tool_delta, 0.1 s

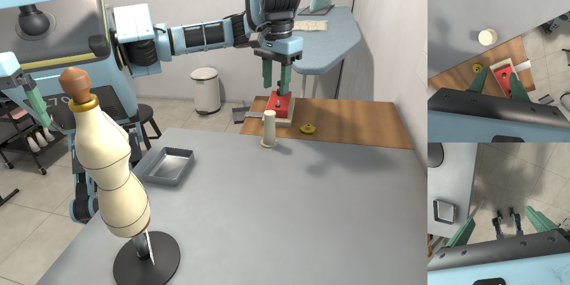R -395 218 425, 0 100 0, -97 0 -23, 110. L 130 282 645, 0 100 0, -56 0 83, 48. Base. Camera 410, -5 56 83, 100 10 0

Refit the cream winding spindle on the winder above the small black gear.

R500500501 L507495500500499500500 B500500500
